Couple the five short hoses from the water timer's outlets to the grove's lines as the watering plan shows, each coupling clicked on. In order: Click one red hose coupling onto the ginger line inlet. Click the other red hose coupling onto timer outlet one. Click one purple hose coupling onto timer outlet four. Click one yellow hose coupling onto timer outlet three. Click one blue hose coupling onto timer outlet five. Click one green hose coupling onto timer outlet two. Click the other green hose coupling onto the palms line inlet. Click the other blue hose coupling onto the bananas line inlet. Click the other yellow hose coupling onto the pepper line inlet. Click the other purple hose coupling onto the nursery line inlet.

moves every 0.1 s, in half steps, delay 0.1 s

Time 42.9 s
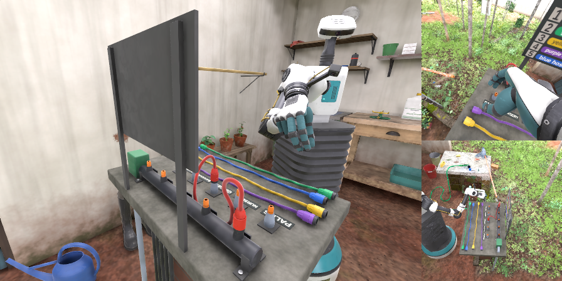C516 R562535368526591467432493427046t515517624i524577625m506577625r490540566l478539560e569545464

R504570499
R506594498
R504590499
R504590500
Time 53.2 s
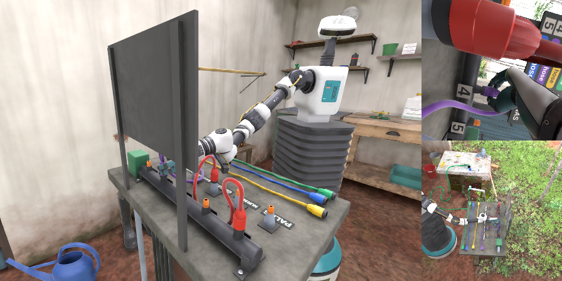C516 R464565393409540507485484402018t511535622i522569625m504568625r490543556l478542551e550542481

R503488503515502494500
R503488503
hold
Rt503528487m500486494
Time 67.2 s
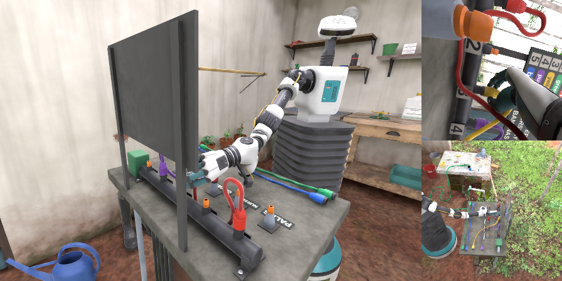C516 R482565373407536505487480403018t510535623i524568626m505568625r490543556l478541551e564541464

R500510506515500494500
R501498504515502494500
R503488503514502497500
R503488503
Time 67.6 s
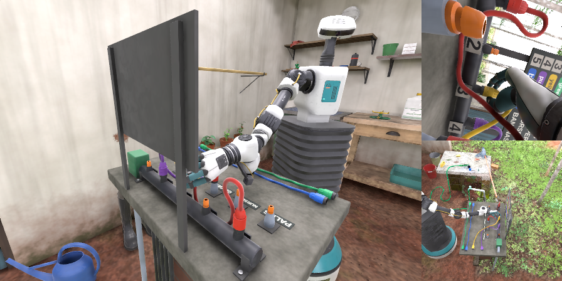C516 R481565373408538507486486402018t512534623i524568626m506567625r490543556l478541551e564541464

hold
R504492505502500499500
Rt504526489i497483495m499485494
Rt504527489i497482495
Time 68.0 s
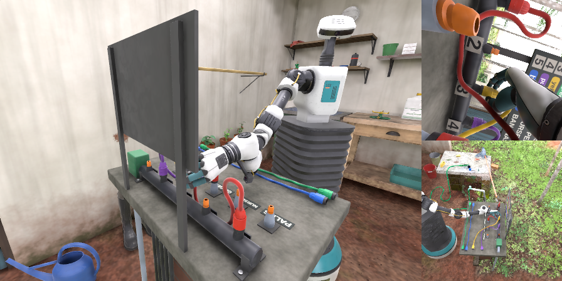C516 R481564373408538509486490401018t514533623i525568626m506566625r490543556l478541551e564541464

Rt504530487i497481494m499483493
R504494505t504527489i497483495m500485495r500500501
R502498506t502513495i498491497m500493497r500499504l500499501
R502500506t501496500i500500499m500503500r500498508l501498506
Rt501490501i500504500m500506500r500498505l500498505
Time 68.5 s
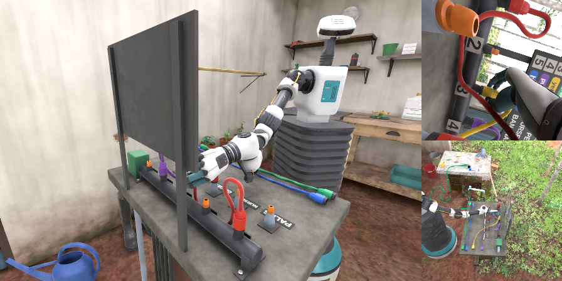C516 R481564373408538509486490401019t514532624i524567626m506566625r490542557l478541551e564541464

Rt501489501m501506500r500500502l500499503
Ri500503500m501504500r500500502l500500502
Rt500498500i500501500
Rm500499500
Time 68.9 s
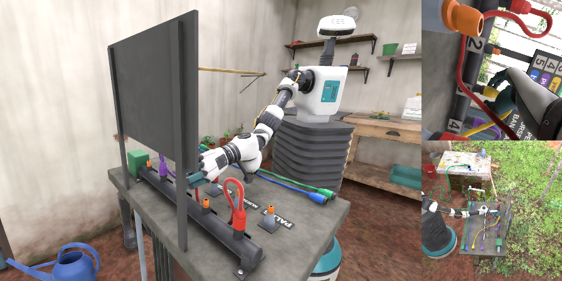C516 R481565373408538509486491401035t515522624i524572626m506572625r490541563l478539556e565541463

Ri500499500r500500502l500500502
hold
Rr500499501
R512490504t500496500i500504500m500504500r500499501l501500501
R530484501
R553474499499502498500t500495500i500505500m500505500
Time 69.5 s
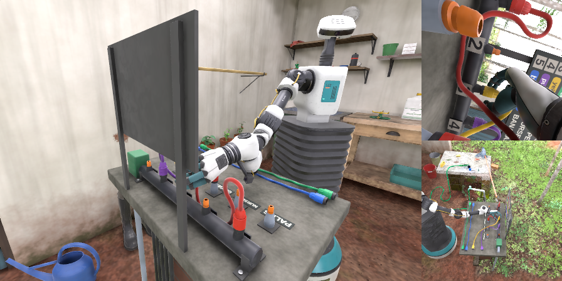C516 R482565373408538509486491401036t515522624i524572626m507572625r490540566l478539559e565541464

R577458495498502494500
R583448493493504486500
R574450492487506477500
R557456494484510470500
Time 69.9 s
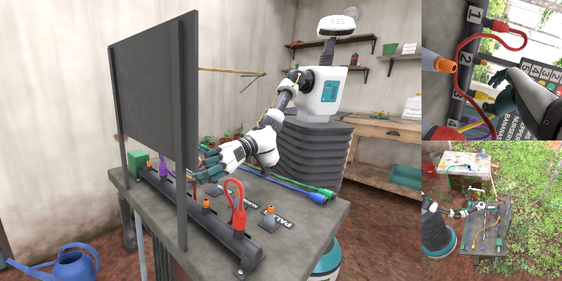C516 R496558372410543509485489402045t515517624i524577626m507577625r490540566l479539560e568546466

R549462494483510466500
R548466497483510466500
R551472500483510466500
R555478503483510466500
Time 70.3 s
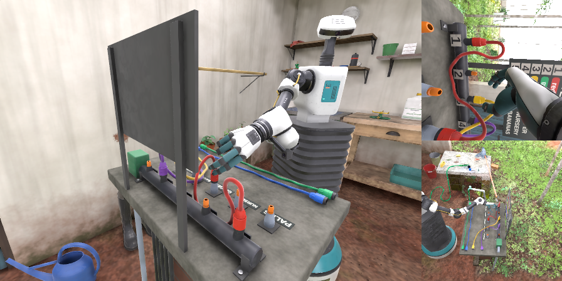C516 R507552370423563509475482405045t515517624i524577626m507577625r490540566l479539560e570545463

R556486507484508468500
R557494511484508468500
R561502514484510468500
R563506515483510466500
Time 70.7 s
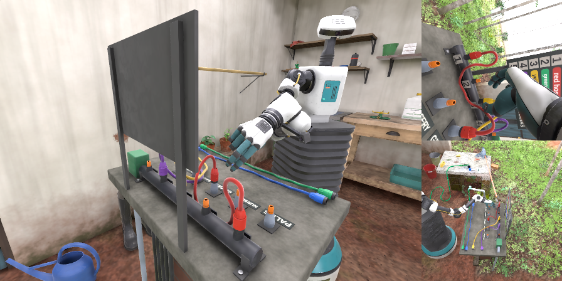C516 R519550371440580504464478409045t515517624i524577626m507577625r490540566l479539560e571546463

R565510519483508466500
R565512520483508466500
R565514520483510466500
R568516522483510466500
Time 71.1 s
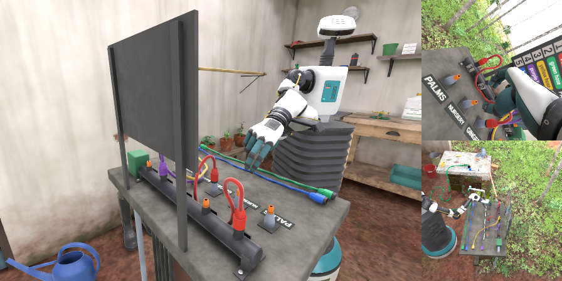C516 R533553374461592496454477414045t515517624i524577626m507577625r490540566l479539560e571550467

R566516522485508465500
R569518524485508465500
R569520524483510466500
R574524526483510466500
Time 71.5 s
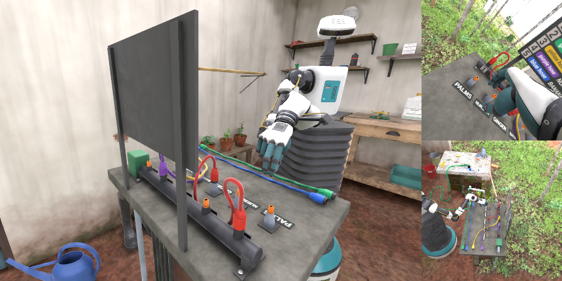C516 R547557378484598487443480420045t515517624i524577626m507577625r490540566l479539560e571555474

R578528526483508466500
R586532530484508468500
R590536535484508470500
R592540536485508471500
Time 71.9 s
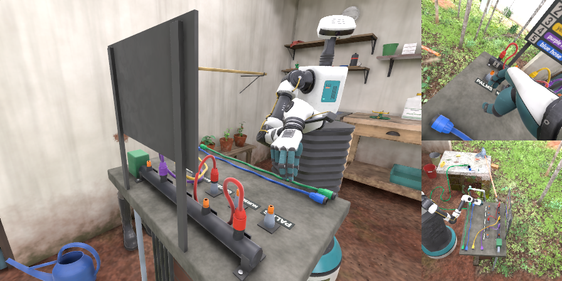C516 R564564383507597475434486427045t515517624i524577626m507577625r490540566l479539560e574562483

R595544537487506471500
R573534530490504478500
R538516516
R510502505
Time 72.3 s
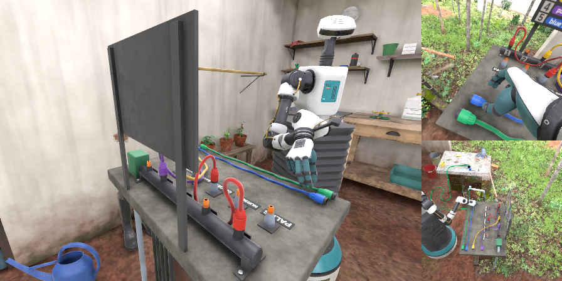C516 R582572390523591466428492431045t515517624i524577626m507577625r490540566l479539560e585571494

hold
R501498502500500500500
R503500501t500502500i500499500
R507516495t500508499i500496499m500497499r500500499l500500499
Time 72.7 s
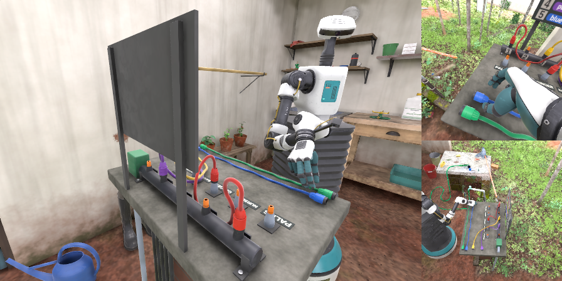C516 R583573390524591465428493431045t515517624i524577626m507577625r490540566l479539560e586571494

R509532490501500497500t500503500i500497500m500497500r499500500l500500499
R510536488t501510498i499495499m500495499r500500499
R510532488t500499500i500500501m500501500r500501500l500500501
R509528490t500497500i500501500m500500501
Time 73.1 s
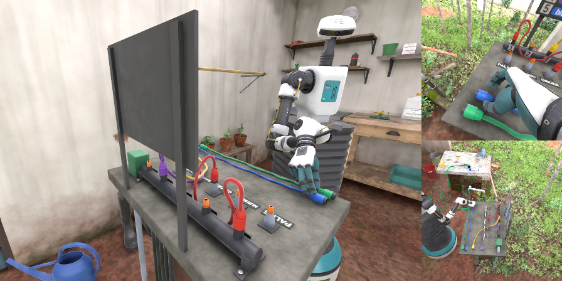C516 R585579388525590466428494431036t515523624i524573625m507574625r490540566l479539559e589572495

R510526492t499498501i500498500m500497501r500500501
R507516495t500507499i500495499m500496499r500500499l500500499
R504504500t500503501i500496500m500496500r500499500l500500499
R503498503t500503500i500496500m500496500
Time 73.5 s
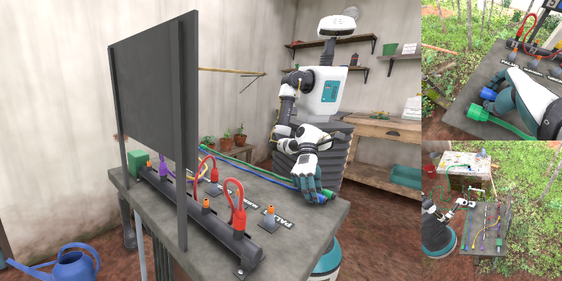C516 R586584386525590465428494431032t515524624i523571625m507572625r490540566l479539560e592573495

R503498503t500502501i500496501r500500501
Rt500504500i500496500m500495500l500500501
Rt500504500i500495500m500495500
Rt500499500i500499500
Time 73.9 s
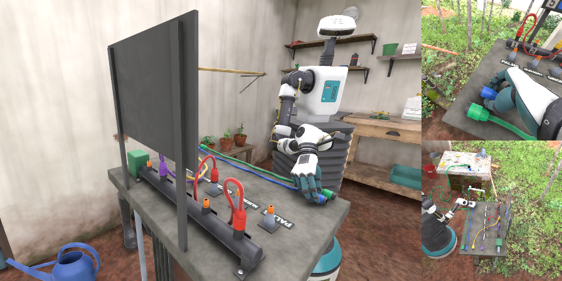C516 R586584386525590465428494431025t515527625i524567626m507568625r490540566l478539559e592573495

Rt500499500m499495500
Rm499495500
R503500503m499495500
R503500503m500494500
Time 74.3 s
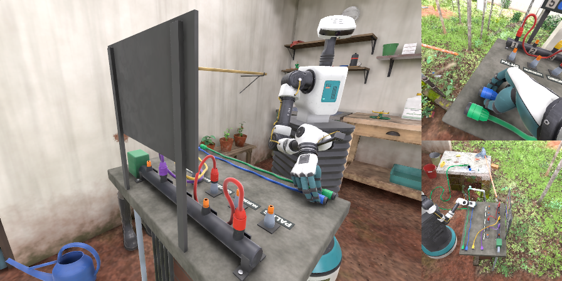C516 R586584386525590465428493431025t515526625i524566626m506565626r490540567l478539560e592573495

Rt501509498i500495499m500496498r500500499l501500499
Rt502523493i499488496m499490495r500500497l501500497
Rt504535486i498483494m499485492
Rt505536484i497481493m499484492r500500497l501500497
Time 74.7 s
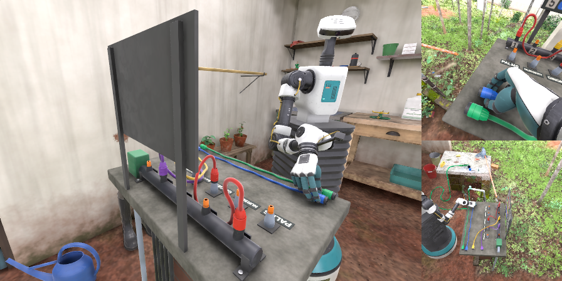C516 R586584386525590465428494431020t515528624i524564625m506562625r490540565l479539559e592573495

R503494501t505535485m499484493r500500497
R501474504r500500497l500500498
R496448508t505531487i497483494m499486494r500500497l500500498
R484426519t504524491i497486495m500489495r500500497l500500498
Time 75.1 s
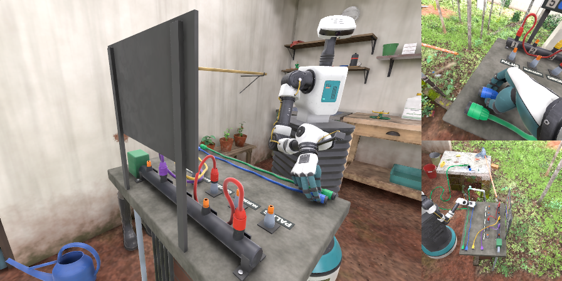C516 R586583387525590466428494431018t514529624i524564625m506562625r490540562l479539556e592573495

R473420529r500500497l500501498
R479446525l500501498
R493478511t504525491r500501498l500501498
hold
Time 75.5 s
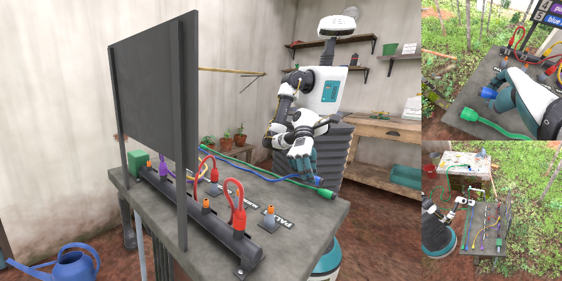C516 R582570391525590465428494431019t514529624i523564625m506562625r491540558l479540553e583570494

Rr499501499l500501499
Rr499501499
hold
hold
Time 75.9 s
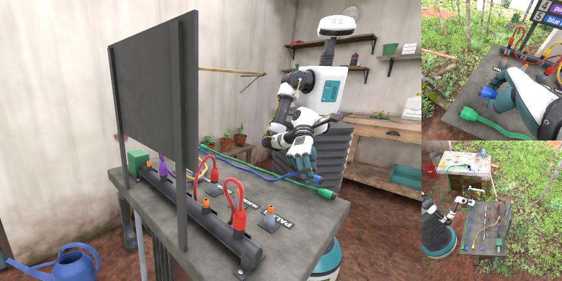C516 R582569391525590465428494431019t515529624i523564625m506562625r490541556l478541551e583570494

R500498500r500502499
hold
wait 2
R465472498506498511500
R428448497511496519500
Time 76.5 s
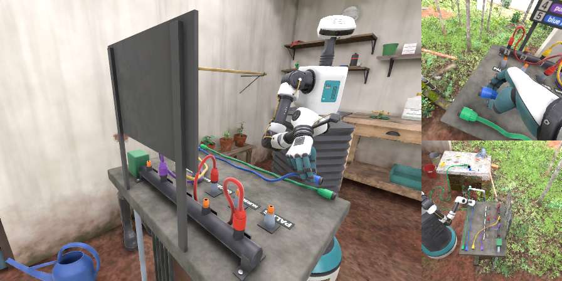C516 R582569391525591466428494431019t515529624i523564625m506562625r490543556l478541551e583570494

R408434494514496525500t504527490i498485495
R409438496515496524500t503525492i498486496m499490496
R411434497515496524500t503525491
R411434497515496524500i498486495
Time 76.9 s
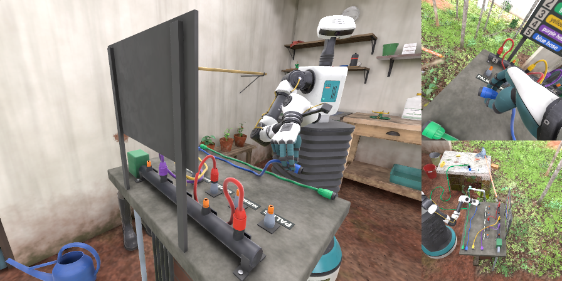C516 R562558389510597476431489428019t514529624i524564626m506562625r490543556l478541551e566560487

R411436497514496527500
R411438495516496526500t504526490i498485494m500488495
R411438497515496524500t505530488i497483494m500487494
R412440499515494524500t505533486i497481493m500485493
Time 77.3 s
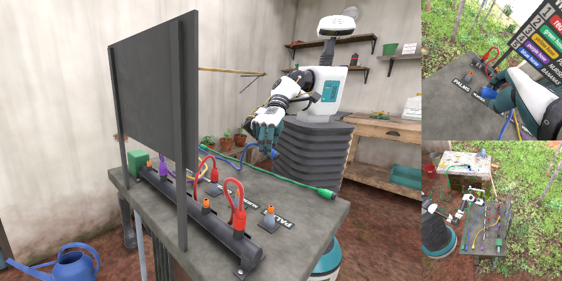C516 R543545389493599487436486425019t514529624i524564625m506562625r490543556l478541551e555547481

R407448503514494527500t505534485
R404456506515494529500
R404464510518496530500
R403472515518496530500
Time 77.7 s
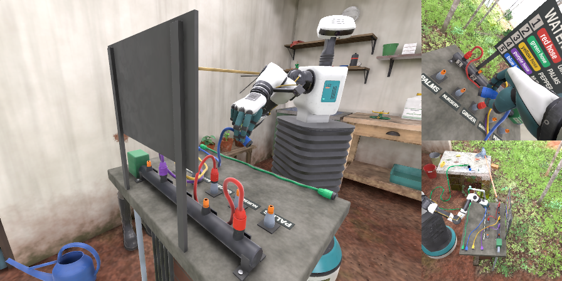C516 R522536389475597498442483420018t514530624i524564625m507562625r490543556l478541551e548537478

R401484520518494532500
R398494525519494534500
R400502529519494534500
R401510533520494531500
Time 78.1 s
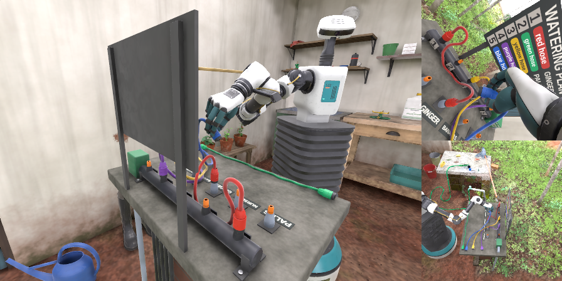C516 R500534393454589509449482416018t514530624i524564625m507562625r490543556l478541551e544532480

R404512534518494532500
R404514534518494532500
R404514534518494532500
R402514535520494531500
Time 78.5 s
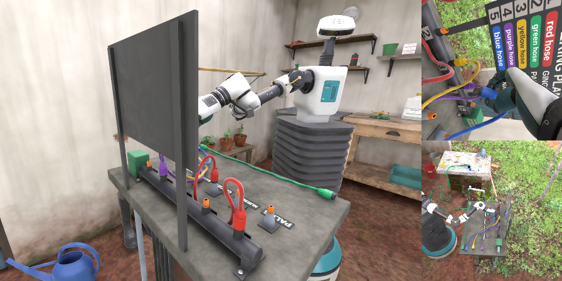C516 R478537400436575518456484411018t514530624i524564625m507562625r490543556l478541551e538527487

R400516535521494533500
R404518534518494532500
R417528529515494529500
R436538524513496523500
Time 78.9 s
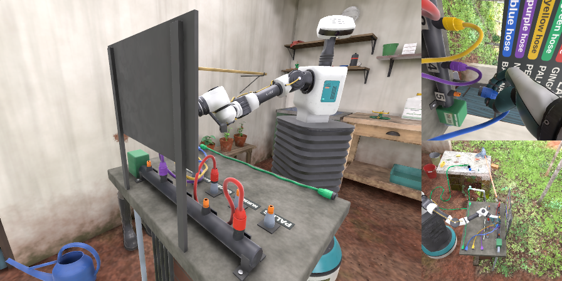C516 R457540407421556524463488408018t514530624i524564625m507562625r490543556l478541551e536526490

R457548516510496515500t506534485i496480493m498484493
R472548510506496511500
R480552510503498509500t506531487i497482493m498486494
R485548510503498507500t504524491i499485495m499490496
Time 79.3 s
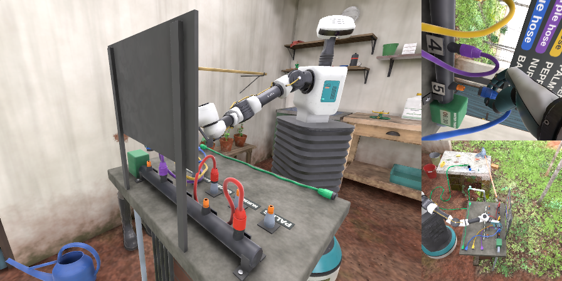C516 R447550410415545526467490406018t516529624i523564626m506561625r490543556l478541551e539530488

R492532507t502527490m500488495
R500508504501500502500
R505496502501500502500t502530489i497483495m499486494
R505496502t503534486i497481494m499484493
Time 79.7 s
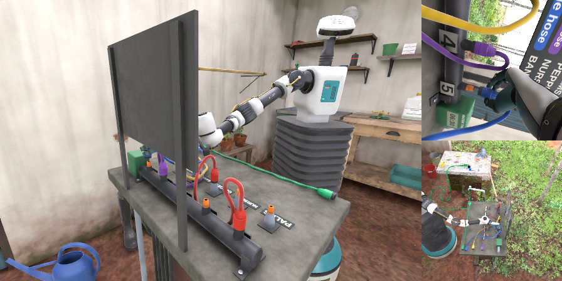C516 R445555410413543526467491406019t516529624i524564626m507561625r490543556l478541551e542533485

Rt504537484i497479493m499482492
Rt504538483i497479492m499482491
hold
hold
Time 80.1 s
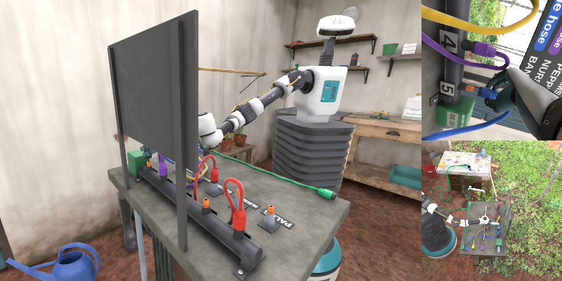C516 R445556410413543526467491406018t514529624i526563626m506561625r490543556l478541551e542533485

R503504503
R503512503502500499500
R505516502t505535485i496481493m500483492
R505514502500500500500t506537485m500482492
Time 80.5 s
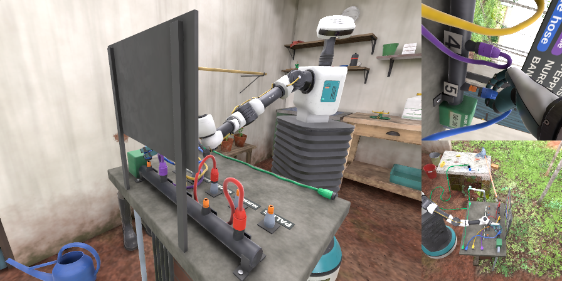C516 R445558410414543526467491406018t513529624i525563626m506561625r490543556l478541551e543534484

R503514503t506538483i495480492m499481491
R505514502t506539483
R505514502i495480492
R503504503
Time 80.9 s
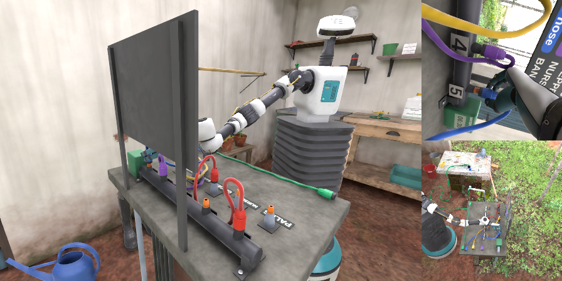C516 R445561410414543526467491406018t513529624i524563626m505561626r490543556l478541551e544535483

hold
hold
hold
R504508505498500501500
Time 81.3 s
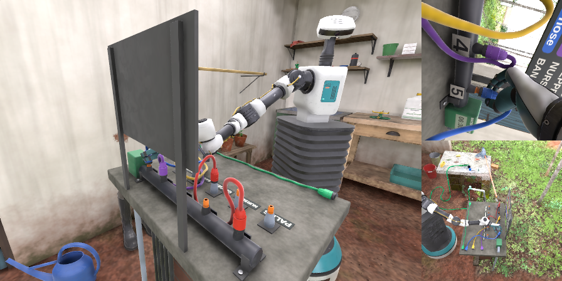C516 R445562410414543526467491406018t513529624i523563626m505561626r490543556l478541551e544535482

R505518507496500501500
R503528509493500503500
R503532509489500504500
R504540511489502504500
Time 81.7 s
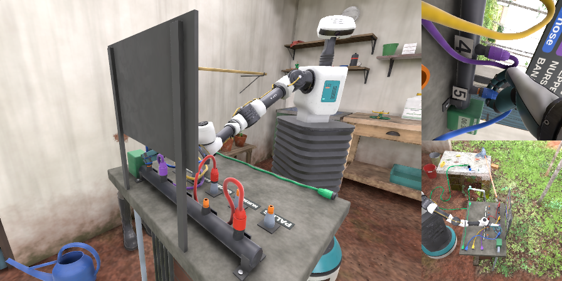C516 R445563410413542523468486406018t511529624i522563626m505562626r490543556l478541551e545536483

R502546512490502502500
R502540512494500500500
hold
hold
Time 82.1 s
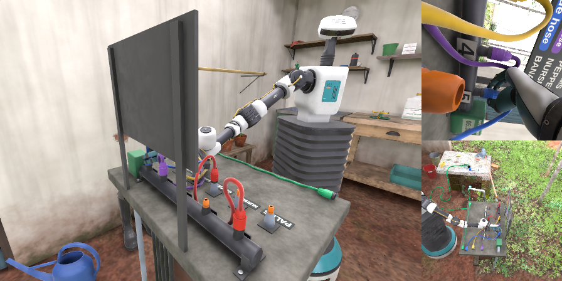C516 R446565411411540520469477408017t508532623i522565626m504565626r490543556l478541551e545537483

hold
R500522506508502493500
R501510504512502491500
R501498504512502491500
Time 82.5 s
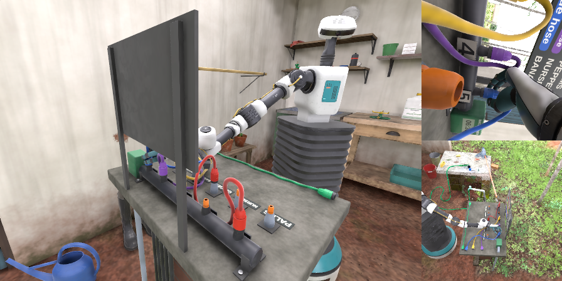C516 R446565411411541521468479407018t509532624i522565626m504564626r490543556l478541551e545537484

R503488503512500493500
R503488503
hold
hold
